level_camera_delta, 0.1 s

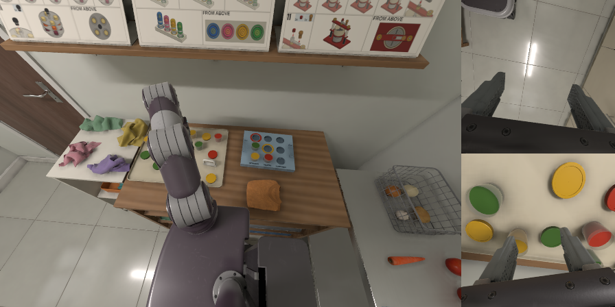R -276 738 606, -4 99 15, -95 1 -30, 64. L -411 646 -474, 0 100 0, -7 0 -100, 94. Base. Head -86 57. Camera 838, 0 84 54, 100 0 0

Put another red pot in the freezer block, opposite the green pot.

R441500505503485502500 L500500500 B500500500 E501500
